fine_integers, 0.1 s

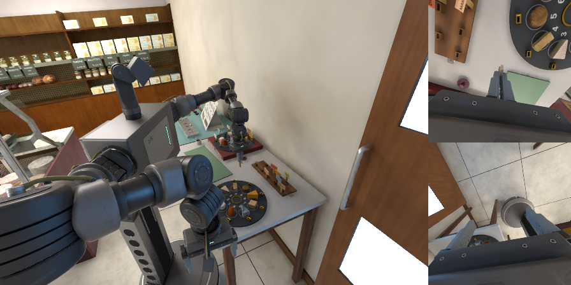R 410 -359 1142, 0 0 -100, -88 -47 0, 110. L 429 328 978, 0 1 -100, -75 -66 -1, 4. Base. Camera 519 -637 1667, -21 84 -50, 98 19 -9
41015,-35932,114167,-26953,16117,-28,11000,42906,32764,97774,-28523,13006,-4,396,0,0,0

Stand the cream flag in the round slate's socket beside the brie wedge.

41006,-35956,114144,-26947,16080,-2,11000,38401,27261,97703,-29607,10574,57,391,11,0,3
